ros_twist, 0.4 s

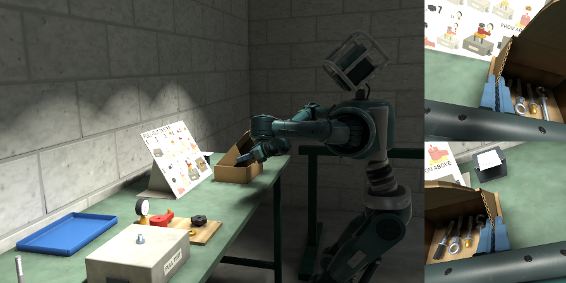R 524 -127 116, 84 0 -54, -1 -100 -2, 3. L 518 89 112, 93 1 -37, 2 -100 3, 3. Base. Camera -92 1714 509, 41 -90 -18, -91 -41 -4

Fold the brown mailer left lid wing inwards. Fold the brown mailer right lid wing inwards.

right_twist: {linear: {x: 0.000, y: 0.000, z: 0.000}, angular: {x: 0.00, y: 0.01, z: 0.01}}
right_gripper: {position: 0.022}
left_twist: {linear: {x: 0.000, y: 0.000, z: 0.000}, angular: {x: 0.00, y: 0.00, z: 0.00}}
left_gripper: {position: 0.004}
cmd_vel: {linear: {x: 0.000, y: 0.000}, angular: {z: 0.000}}
